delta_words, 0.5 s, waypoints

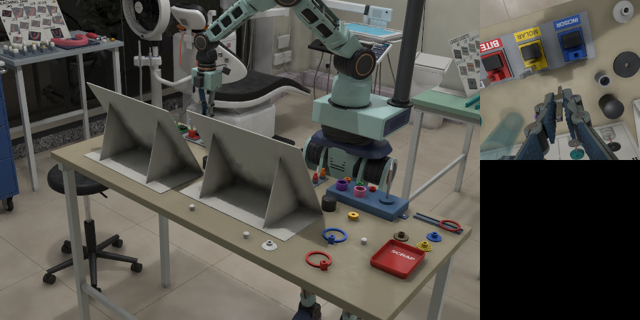R -101 682 1850, 0 100 1, 76 0 -66, 12. Base. Camera 1676, 1 41 91, 100 -3 0

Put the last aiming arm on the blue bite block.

R right 0 tipaway 0 close 12 B500516500
